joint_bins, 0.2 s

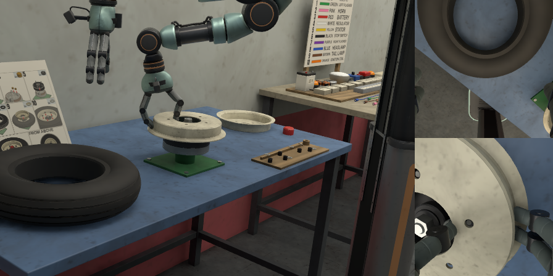R joints 29 -1 48 -2 -90 -5, 500 -234 131, -24 -3 -97, 97 10 -24, 54, tips 0 -35 145, 12 36 146, -12 36 146. L joints 49 -15 46 -10 -96 101, 639 91 314, 0 0 -100, 0 -100 0, 126, tips 0 75 145, 12 -74 147, -12 -74 147. Torso joints 939. Base. Camera 451 1333 528, -5 -96 -27, -100 3 9

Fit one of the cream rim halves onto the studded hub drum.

130 128 122 128 133 128 78 128 128 128 128 128 128 128 128 128 128 128 128 128 128 128 255 128 128 128 128 128 128 128 128 128 128 128 128 128
